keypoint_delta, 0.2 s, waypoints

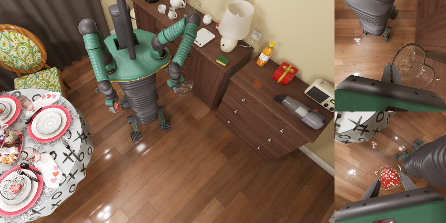R -361 1233 676, 0 100 0, 5 0 100, 62. L 69 1235 812, 8 100 4, 89 -9 45, 4. Base. Camera 1436, 0 89 46, 100 0 0

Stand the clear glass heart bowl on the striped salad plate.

R500500500500499505499500496 L499499500498500499506499503 B516480424
